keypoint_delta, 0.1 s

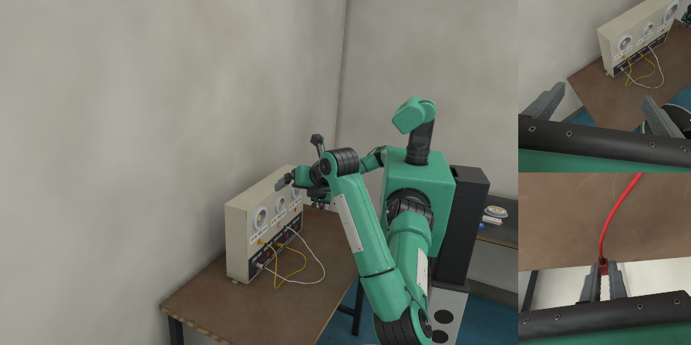R 374 997 1929, 19 85 50, -93 -2 38, 12. L 110 433 938, -36 63 69, 93 25 27, 110. Camera 1048, 0 38 93, 100 -1 0

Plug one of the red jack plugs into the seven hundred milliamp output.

R526453521490499505512500496 L501500499500500501500500501
